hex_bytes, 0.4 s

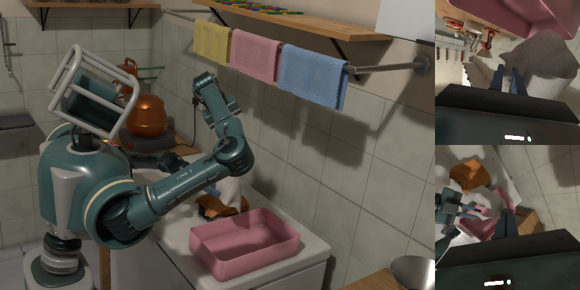R 92 517 1331, 49 82 30, 83 -54 13, 1. L 57 724 1318, 86 26 -43, 45 1 90, 18. Base. Camera 927, 3 39 92, 100 -8 0

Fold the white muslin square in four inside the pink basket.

800800800800800800FA3800800800800800800E4A800800800
